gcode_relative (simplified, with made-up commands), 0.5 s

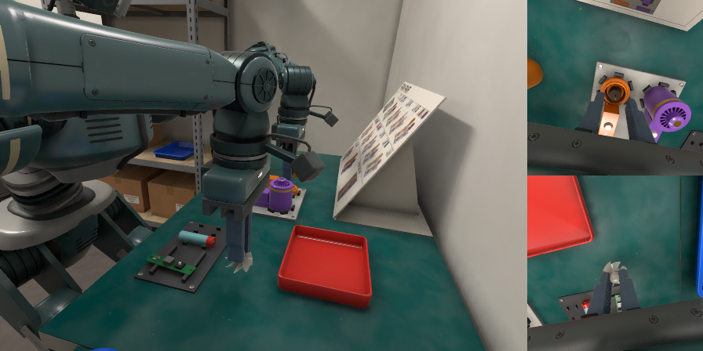R 420 -171 880, 0 -1 -100, 0 -100 1, 13. L 422 169 862, 0 -1 -100, -1 -100 1, 32. Base. Camera 529 -477 1114, -23 90 -37, 96 27 4

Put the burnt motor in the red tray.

T1 G91 G1 X-0.3 Y-0.6 Z-0.1 A0.0 B0.0 C0.0 S11.3
T2 G91 G1 X0.3 Y0.0 Z-14.9 A0.7 B-0.1 C0.5 S32.2
